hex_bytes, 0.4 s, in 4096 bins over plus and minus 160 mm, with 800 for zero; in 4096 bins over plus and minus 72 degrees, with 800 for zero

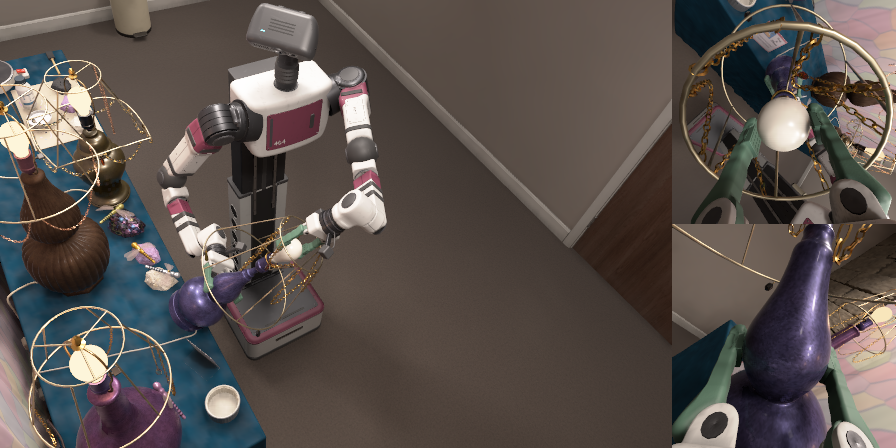R -146 1289 760, 27 -13 -95, -72 -68 -11, 87. L 25 1101 789, -67 73 -8, -71 -67 -20, 57. Camera 1460, 10 78 62, 99 -12 0

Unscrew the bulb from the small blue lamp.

8008008008008008003947F88027FC7F980A259814
